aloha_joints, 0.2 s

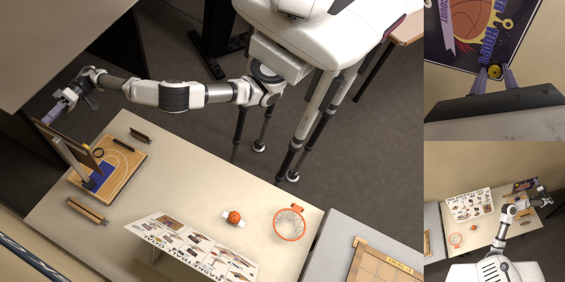R joints 14 114 120 75 147 94 127, 878 -378 365, 96 28 2, -17 51 84, 33. Torso joints 659. Base. Camera 904 382 1220, -37 -35 -86, -72 70 2
[0.249, 1.982, 2.097, 1.314, 2.574, 1.638, 2.225, 0.30, 0.659, 0.000, 0.000, 0.000]

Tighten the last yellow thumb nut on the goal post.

[0.205, 1.909, 1.972, 1.315, 2.682, 1.676, 1.758, 0.30, 0.659, 0.000, 0.000, 0.000]
